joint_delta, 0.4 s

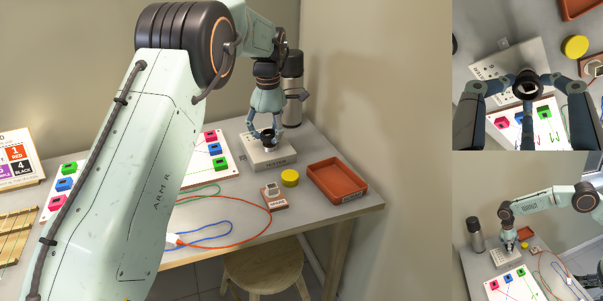R joints -4 40 63 -1 67 -165, 605 48 89, -1 0 -100, -98 17 1, 44, tips 0 -29 146, 26 15 146, -27 16 146. Torso joints 153. Base. Camera -18 -203 554, 67 43 -60, 46 -88 -12

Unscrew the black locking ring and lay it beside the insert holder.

R496432594499473518485t500534482i463477474m538475473
